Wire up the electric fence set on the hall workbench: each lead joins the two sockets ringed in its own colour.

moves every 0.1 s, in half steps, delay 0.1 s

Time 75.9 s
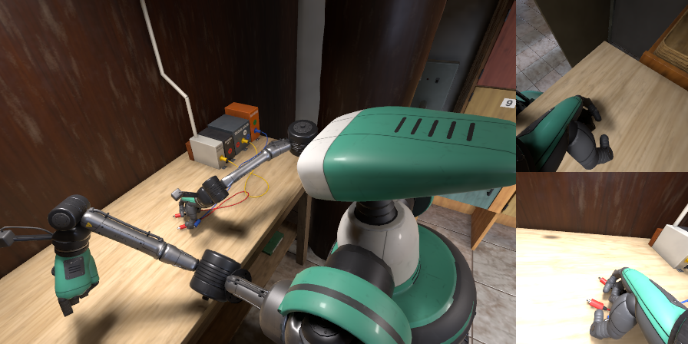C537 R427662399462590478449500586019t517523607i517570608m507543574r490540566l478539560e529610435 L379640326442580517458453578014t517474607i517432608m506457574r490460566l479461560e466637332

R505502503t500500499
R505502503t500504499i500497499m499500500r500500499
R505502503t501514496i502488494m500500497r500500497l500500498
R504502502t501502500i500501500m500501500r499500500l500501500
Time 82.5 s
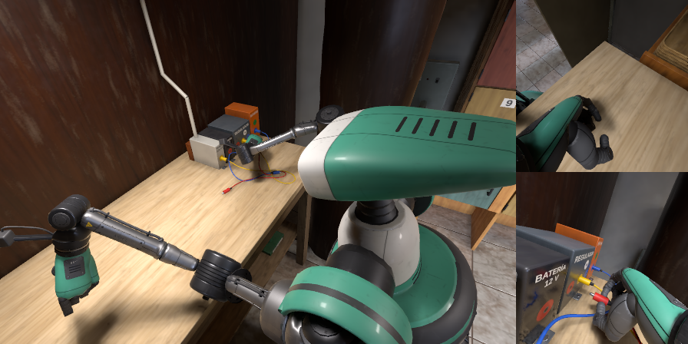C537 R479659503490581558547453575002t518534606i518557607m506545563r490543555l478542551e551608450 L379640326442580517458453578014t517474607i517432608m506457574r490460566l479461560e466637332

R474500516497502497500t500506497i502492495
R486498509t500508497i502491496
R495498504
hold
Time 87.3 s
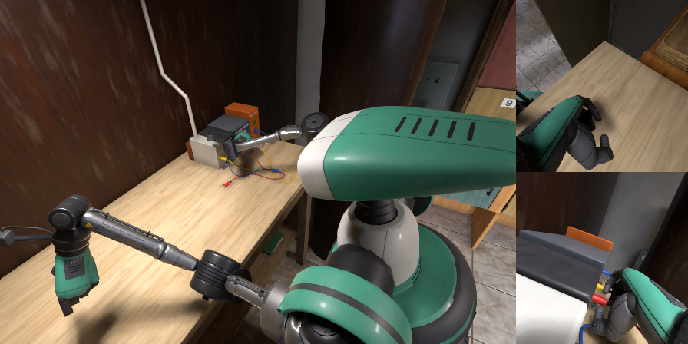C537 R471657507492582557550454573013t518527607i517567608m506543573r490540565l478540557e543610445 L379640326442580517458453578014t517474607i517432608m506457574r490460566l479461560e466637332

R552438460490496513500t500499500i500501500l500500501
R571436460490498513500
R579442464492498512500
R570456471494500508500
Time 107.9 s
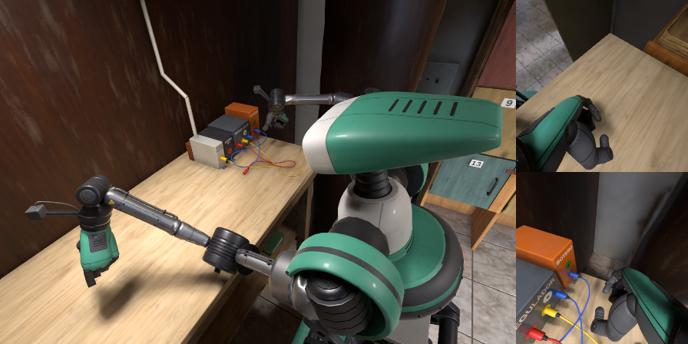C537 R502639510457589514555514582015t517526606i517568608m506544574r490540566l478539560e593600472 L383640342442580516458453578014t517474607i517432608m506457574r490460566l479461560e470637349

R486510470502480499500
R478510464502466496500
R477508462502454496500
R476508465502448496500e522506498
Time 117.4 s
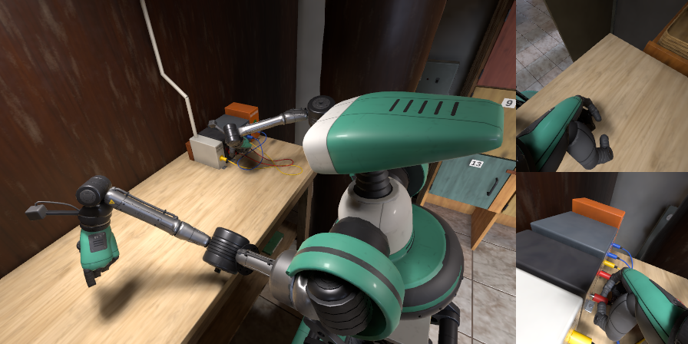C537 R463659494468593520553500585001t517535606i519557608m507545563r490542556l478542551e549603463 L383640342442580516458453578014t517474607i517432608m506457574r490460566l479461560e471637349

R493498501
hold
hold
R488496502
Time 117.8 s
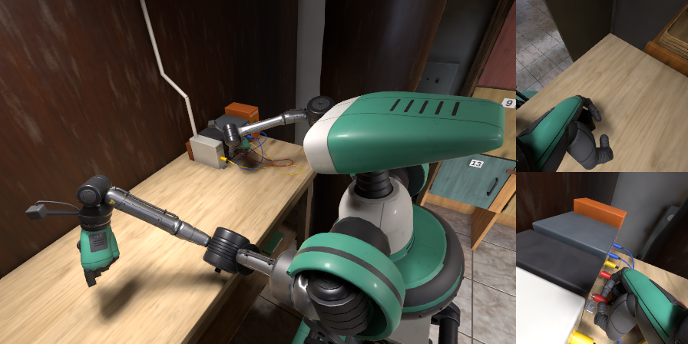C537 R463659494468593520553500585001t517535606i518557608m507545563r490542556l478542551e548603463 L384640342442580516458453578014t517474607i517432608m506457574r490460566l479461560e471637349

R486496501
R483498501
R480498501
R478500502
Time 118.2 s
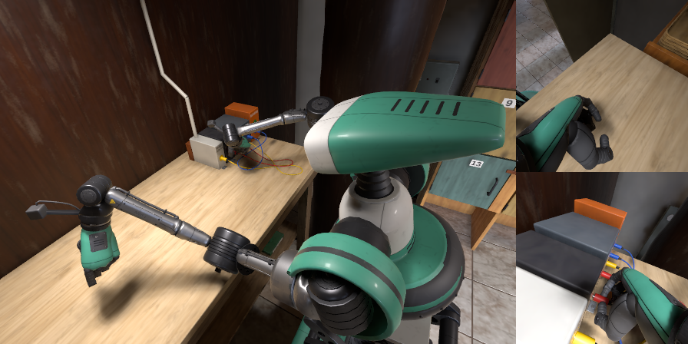C537 R462659494468593520553500585000t517536605i518558608m507545563r490542556l478542551e547603462 L384639342442579516458453578014t517474607i517432608m506457574r490460566l479461560e471637349

R480500501
hold
hold
hold
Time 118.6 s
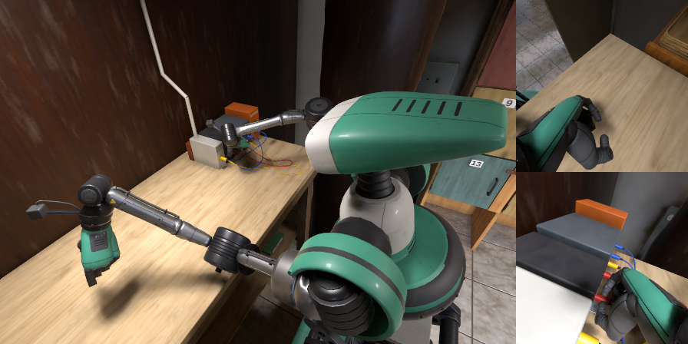C537 R461659494468593520554500584000t516536605i518558608m507545563r490542556l478542551e546603461 L384639342441579516458453578014t517474607i517432608m506457574r490460566l479461560e471637349

R480502504t505522487i505477484r500501500
R478504505t505523486i506476483
hold
hold
R488502502
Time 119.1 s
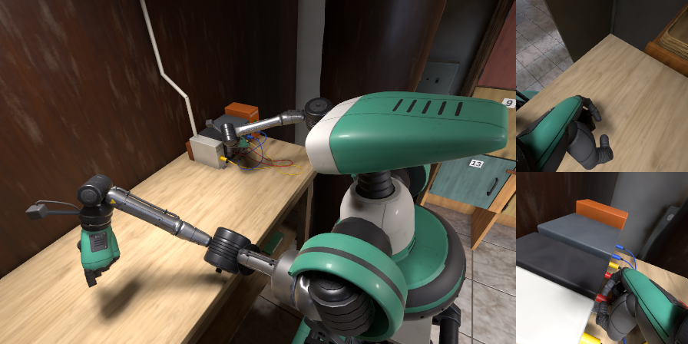C537 R461659495468593520554500584000t514537605i518559608m507545563r490543556l478542551e545604461 L384639341441579516458453578014t517474607i517432608m506457574r490460566l479461560e471637349

R498502501
R504502499e508490504
R509500498
hold
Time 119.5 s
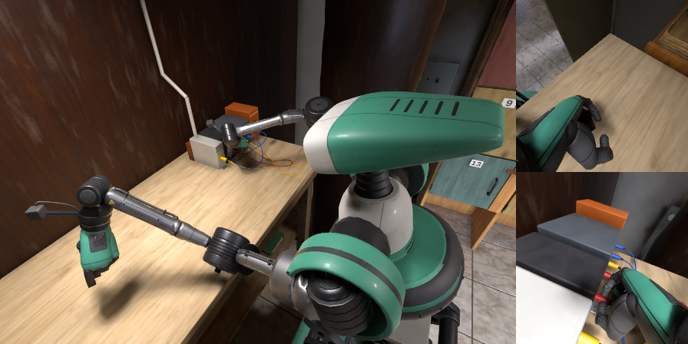C537 R461659494468592520553500585000t516536605i518558608m507545563r490543556l478542551e547602462 L383640341442580516458453577014t517474607i517432608m506457574r490460566l479461560e470637349

Rt505523484i506476482
R503500497
hold
Rt503519489i504481488
Rt500507497i501493497
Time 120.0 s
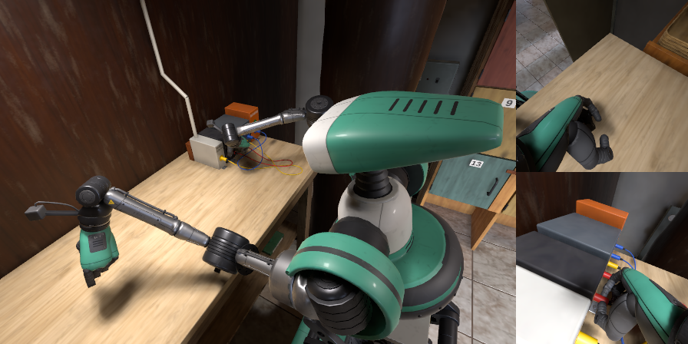C537 R461659494468593520553500585000t517536605i518558608m507545563r490543556l478542551e547602462 L383640342442580516458453578014t517474607i517432608m506457574r490460566l479461560e471637349

R503500500t500499500i500500501
Rt500499500i500501500
Rt500499499i500502499
Rt500498500i500502499
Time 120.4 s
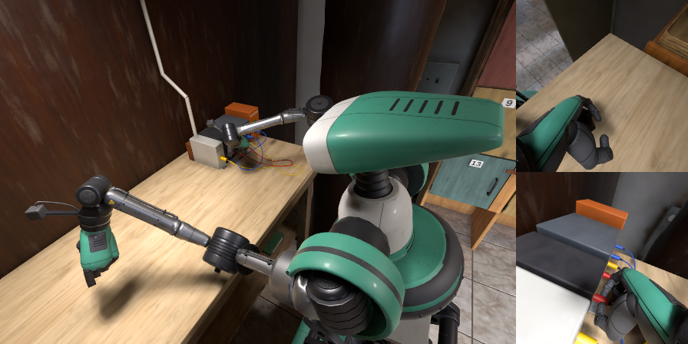C537 R462659494468593520553500585003t517534606i518560609m507545563r490543556l478542551e547602462 L383640342442580516458453578014t517474607i517432608m506457574r490460566l479461560e471637349

R503498500t500494500i499506499m500500502r500499501l500499501
R509482495t500492502i499507499m500499506r500500503l500500503
R518464488501500502500t500494501i499504500r500499504l500499504
R536448475504500505500t501499500i500501500m500500506r500497505l501498506
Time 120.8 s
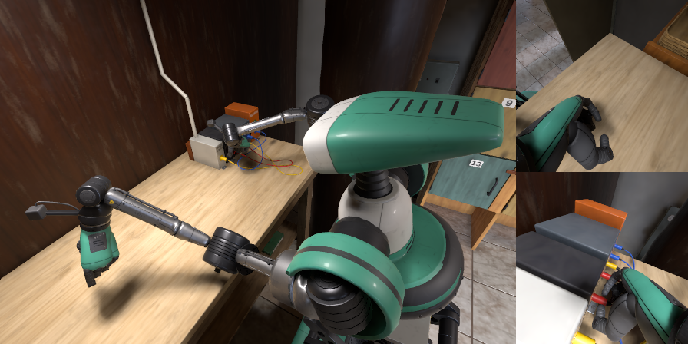C537 R463658494468593520553500585011t517528606i517565608m507544565r490542557l478542552e548601462 L383640342442580516458453578014t517474607i517432608m506457574r490460566l479461560e471637349

R552438465505500506500t500498499i499503500m500500506r500498506
R567438458504500507500t499493500i499508500l500500502
R571446454502500506500t498491500i499510500r500500503l500500502
R563458461r500500502
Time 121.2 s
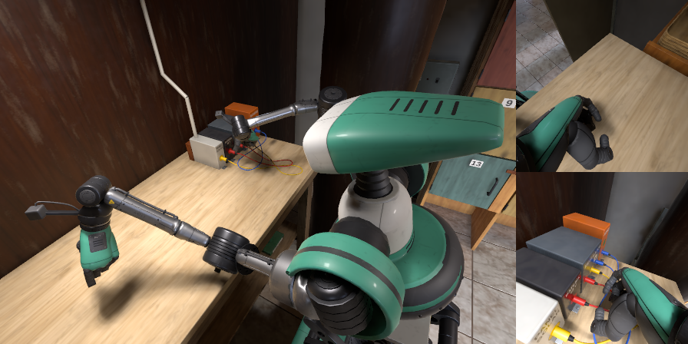C537 R475644486463590523553500585021t516522607i517572608m507543573r490540564l478540558e564594468 L383640342442580516458453578014t517474607i517432608m506457574r490460566l479461560e471637349

R548472471t500497500
R524486482l501499501
hold
hold
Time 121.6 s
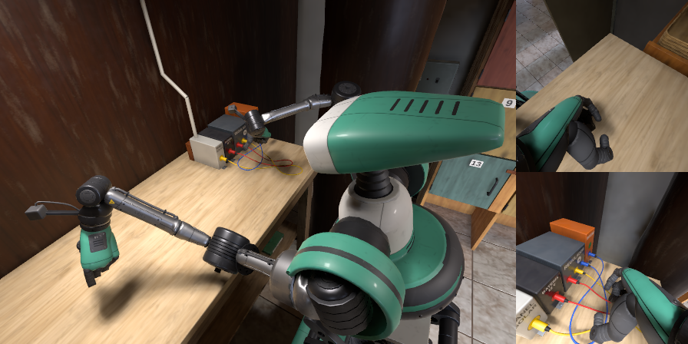C537 R483639481463590523552500585028t516517607i516577608m507544574r490540566l478539560e569593469 L383640342442580516458453578014t517474607i517432608m506457574r490460566l479461560e471637349

hold
hold
R502498499
hold
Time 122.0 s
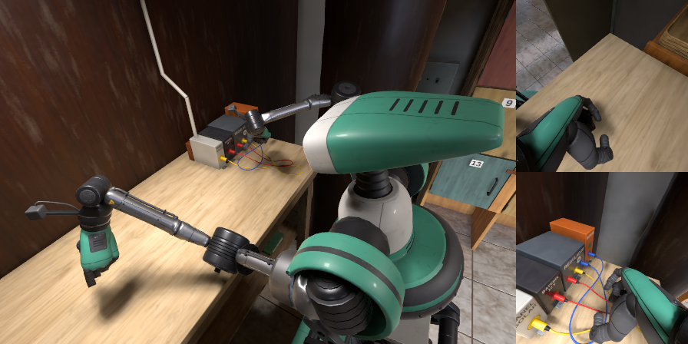C537 R483639481463590523553500585028t516517607i516577608m507544574r490540566l479539560e569593469 L383640342442580516458453578014t517474607i517432608m506457574r490460566l479461560e471637349

hold
hold
hold
hold
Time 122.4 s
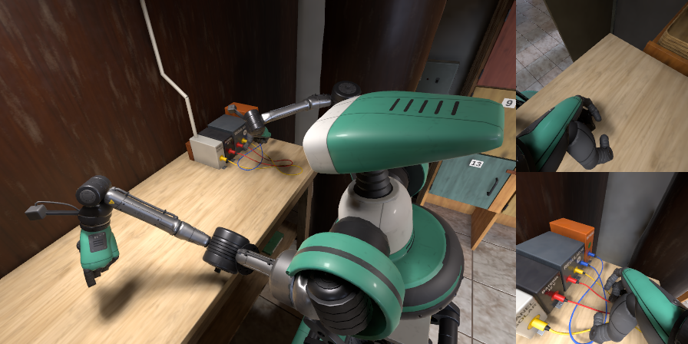C537 R483639481463590523553500585028t516517607i516577608m507544574r490540566l479539560e569593469 L383640342442580516458453578014t517474607i517432608m506457574r490460566l479461560e471637349

hold
hold
hold
hold
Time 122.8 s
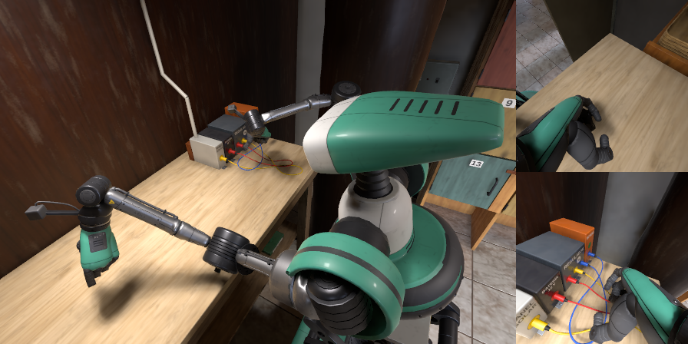C537 R483639481463590523553500585028t516517607i516577608m507544574r490540566l479539560e569593469 L383640342442580516458453578014t517474607i517432608m506457574r490460566l479461560e471637349

done
